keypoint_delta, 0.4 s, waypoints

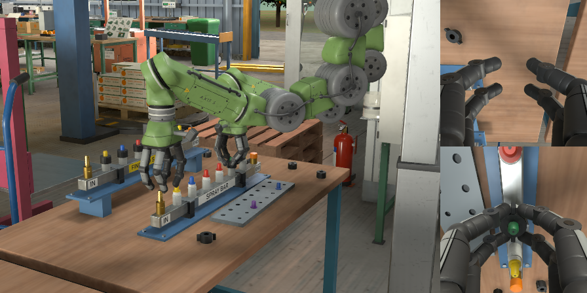R 37 530 1829, 0 100 0, -86 0 51, 6, tips 20 -10 146, 18 12 146, -18 12 146, -18 -12 146. L -129 429 1300, 0 100 0, -50 0 -87, 28, tips 18 22 147, 18 -22 146, -18 -22 147, -18 22 147. Base. Camera 633, 0 26 97, 100 0 0

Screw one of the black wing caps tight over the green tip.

R500481499508500507492500492t499497500i500502500m500503500r500499500 L500500500498500495502500503t500501500i500501500m500500499r500500499 B500500500
